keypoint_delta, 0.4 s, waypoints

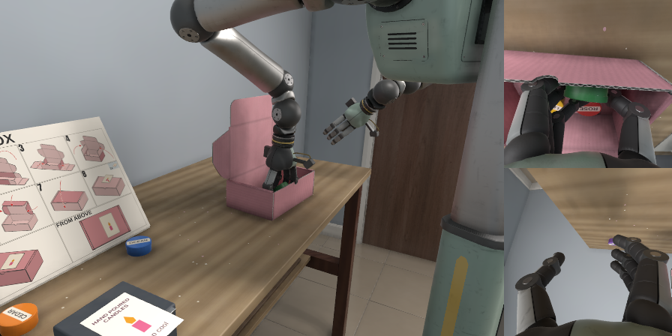R 312 268 1285, -46 67 57, -64 19 -74, 73, tips 0 -46 145, 23 45 147, 0 44 147, -23 44 147. L 75 381 957, -7 100 6, -59 1 -81, 33, tips 0 25 144, 23 -25 145, 0 -25 146, -23 -2 144. Base. Camera 423, 0 30 95, 100 -2 0

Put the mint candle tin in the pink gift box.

R500500500503499504498501497t500499500i500500500m500500500r500500500 L500514499497499498502499505t500502501i500499500m500498500r500499500 B500500500
